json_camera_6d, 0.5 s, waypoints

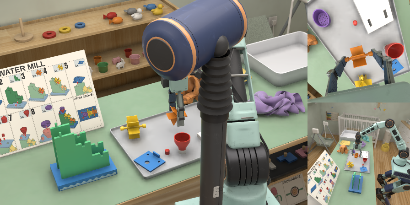R 82 42 1765, 3 84 54, 24 52 -82, 92. Base. Camera 1070, -3 -84 -54
{"arm": {"position": [0.082, 0.042, 1.765], "rotation": [0.970, -0.157, 0.188, 0.243, 0.517, -0.821], "gripper": 0.092}, "base": [0.000, 0.000, 0.000]}

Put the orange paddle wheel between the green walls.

{"arm": {"position": [-0.075, 0.060, 1.643], "rotation": [0.942, -0.210, 0.263, 0.335, 0.502, -0.797], "gripper": 0.083}, "base": [0.000, 0.000, 0.000]}
